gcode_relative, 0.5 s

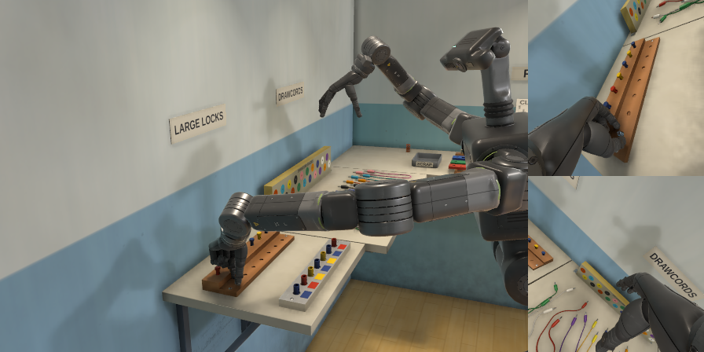R 479 -293 325, 0 0 -100, 100 0 0, 96, tips 15 -12 123, 21 106 124, 4 106 125, -13 107 122, -28 104 102. L 647 296 30, 0 0 -100, -61 79 0, 6, tips 15 -32 125, 15 -62 126, 6 -43 74, -10 -41 66, -21 -39 59. Base. Camera 266 1295 583, 28 -92 -28, -96 -28 -4

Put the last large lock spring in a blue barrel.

T2 G91 G1 X0.2 Y0.3 Z-1.4 A0.0 B0.0 C0.0 S0.0
T2 M100 (thumb) 0.0 -6.9 0.0
T2 M100 (index) 1.3 7.4 0.0
